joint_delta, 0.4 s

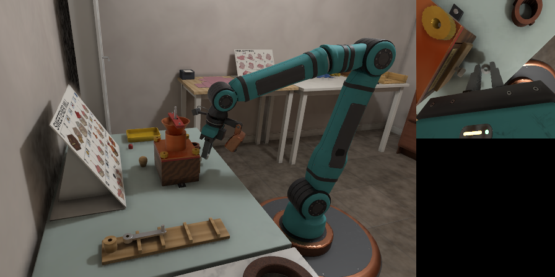R joints 18 -17 126 -7 60 -145, 476 -162 45, 14 -16 -98, -77 -64 0, 20. Base. Camera 957 650 506, -47 -79 -39, -87 50 4

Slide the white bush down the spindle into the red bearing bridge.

R487508371504622497491 B500500500
